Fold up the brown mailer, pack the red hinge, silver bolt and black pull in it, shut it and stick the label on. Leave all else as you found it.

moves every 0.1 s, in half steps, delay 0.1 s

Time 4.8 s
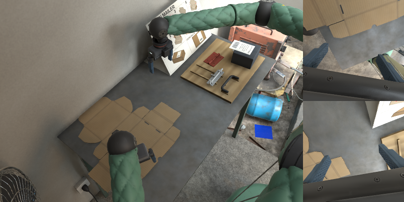C552 R499728473500600500575500566110e621683505 L474729348513598514595483527110e493697220

L506502531504514500500e475502530
L507502533504514500500e474502528
L507502533504514500500e473500531
L507502533504514500500e474502532
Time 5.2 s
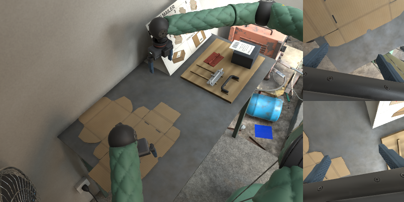C552 R499728473500600500575500566110e621683505 L475730354515598515597483517110e490697224

L507500530505514502500e477502533
L507500530505516502500e478504530
L506500531503516501500e474504532
L505498529503514501500e476504536
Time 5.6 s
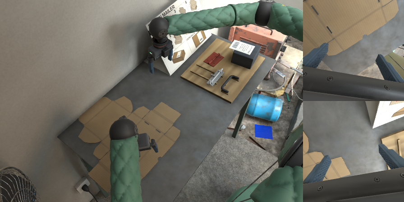C552 R499728473500600500575500566110e621683505 L476731362516597517598483504110e483695230

L505498529504514503500e478504535
L504500528504514503500e479504532
L504498528503514501500e478502530
L504498528503514501500e478500535
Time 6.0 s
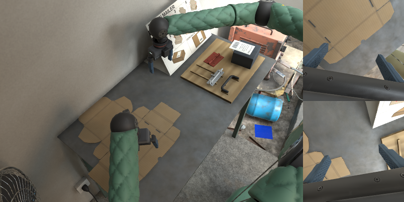C552 R499728473500600500575500566110e621683505 L476732368517597516599484495110e480694234

L503498526504514503500e481500531
L502498524502514504500e481500531
L501498522502514504500e480498534
L501498522502514504500e481496531
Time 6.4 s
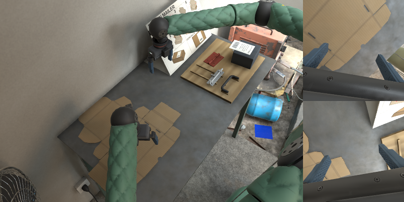C552 R499728473500600500575500566110e621683505 L476732374518597516598485484110e476691240

L500498521502514504500e481496528
L499496519502514504500e481492528
L499498519501512502500e482492526
L498496517502512504500e483490528
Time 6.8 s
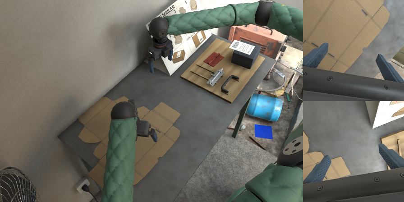C552 R499728473500600500575500566110e621683505 L475732379517597515595488472110e471686245

L497496515502512504500e484490529
L496496514500512504500e484490525
L496496514500512504500e484488525
L495496512500512504500e485486522
